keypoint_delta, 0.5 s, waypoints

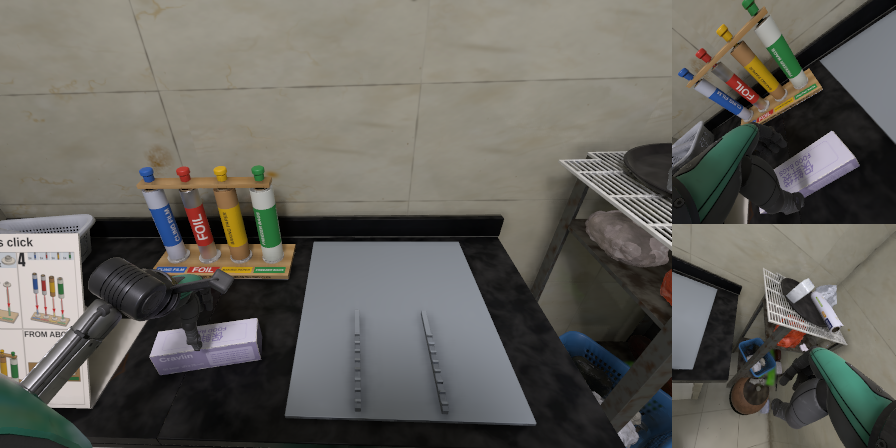R 425 230 106, 0 100 0, 55 0 84, 11, tips 14 28 124, 15 65 125, 7 44 74, -10 41 66, -22 39 60. L -259 471 389, 0 100 0, 15 0 -99, 70, tips 15 -5 124, 21 -89 125, 4 -90 125, -12 -90 122, -28 -92 108. Base. Head 25 30. Camera 1360, -2 56 83, 100 3 0

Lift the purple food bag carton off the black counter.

R500500500498500496503500503t499500500i500500501m500500500r500500499l500500500 L498553500501501496500501505t500500500i500500500m500500500r500500500l500500500 B500500500
